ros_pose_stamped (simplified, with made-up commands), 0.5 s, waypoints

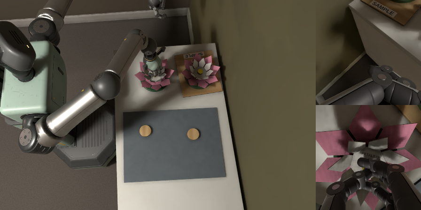R 543 134 80, 9 -7 -99, 72 -69 11, 0, tips 0 -2 142, 23 -8 139, 0 8 146, -23 -9 139. L 638 463 109, 50 -41 -76, -73 -67 -13, 0, tips 0 8 133, 23 39 43, 0 15 56, -23 40 39. Base. Camera 518 -446 1291, 2 31 -95, 100 -9 0
right_pose: {position: {x: 0.5430, y: 0.1339, z: 0.0801}, orientation: {x: 0.918, y: 0.394, z: 0.027, w: 0.048}}
right_gripper: {position: 0.0000}
right_thumb: {thumb_x: 0.0000, thumb_y: -0.0020, thumb_z: 0.1418}
right_index: {index_x: 0.0230, index_y: -0.0083, index_z: 0.1392}
right_middle: {middle_x: 0.0000, middle_y: 0.0082, middle_z: 0.1459}
right_ring: {ring_x: -0.0230, ring_y: -0.0088, ring_z: 0.1393}
left_pose: {position: {x: 0.6381, y: 0.4626, z: 0.1093}, orientation: {x: 0.850, y: -0.400, z: 0.333, w: 0.083}}
left_gripper: {position: 0.0000}
left_thumb: {thumb_x: 0.0000, thumb_y: 0.0079, thumb_z: 0.1334}
left_index: {index_x: 0.0230, index_y: 0.0395, index_z: 0.0435}
left_middle: {middle_x: 0.0000, middle_y: 0.0150, middle_z: 0.0558}
left_ring: {ring_x: -0.0230, ring_y: 0.0399, ring_z: 0.0393}
base: {forward: 0.0000, left: 0.0000, turn_left: 0.000}

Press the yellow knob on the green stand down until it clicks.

right_pose: {position: {x: 0.5453, y: 0.1332, z: 0.0848}, orientation: {x: 0.917, y: 0.395, z: 0.025, w: 0.048}}
right_thumb: {thumb_x: 0.0000, thumb_y: -0.0171, thumb_z: 0.1429}
right_index: {index_x: 0.0230, index_y: 0.0221, index_z: 0.1463}
right_middle: {middle_x: 0.0000, middle_y: 0.0202, middle_z: 0.1465}
right_ring: {ring_x: -0.0230, ring_y: 0.0206, ring_z: 0.1465}
left_pose: {position: {x: 0.6392, y: 0.4623, z: 0.1089}, orientation: {x: 0.850, y: -0.400, z: 0.332, w: 0.082}}
left_thumb: {thumb_x: 0.0000, thumb_y: 0.0032, thumb_z: 0.1325}
left_index: {index_x: 0.0230, index_y: 0.0116, index_z: 0.0220}
left_middle: {middle_x: 0.0000, middle_y: -0.0019, middle_z: 0.0243}
left_ring: {ring_x: -0.0230, ring_y: 0.0052, ring_z: 0.0194}
base: {forward: 0.0001, left: -0.0006, turn_left: 0.000}
